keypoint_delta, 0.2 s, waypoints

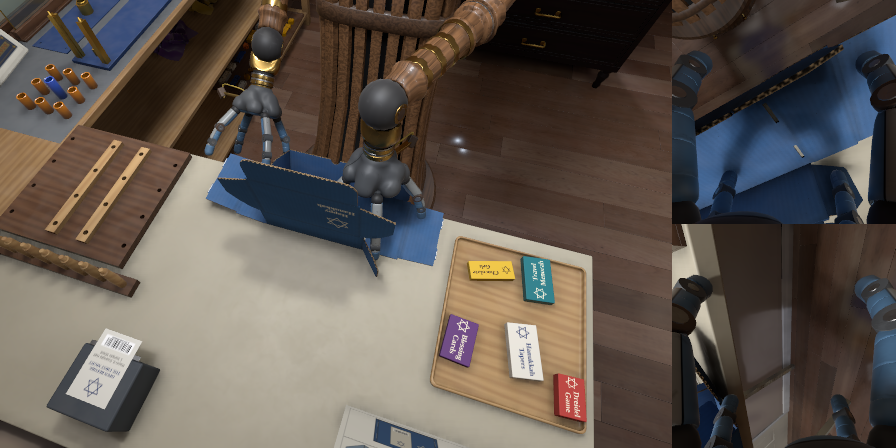R -245 804 654, -22 67 -71, 82 52 24, 195, tips 0 -110 179, 110 0 179, 0 110 179, -109 1 179. L 70 736 431, 0 99 -16, 100 0 -1, 195, tips 0 110 179, 110 0 179, 0 -110 179, -109 0 179. Base. Camera 1555, -1 88 48, 100 2 0

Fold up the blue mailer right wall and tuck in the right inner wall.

R503485497504506500502494496t500500500i500500500m500499500r499498500 L502512501488501498508500508t500493502i500500500m510505502r500500500 B500500500
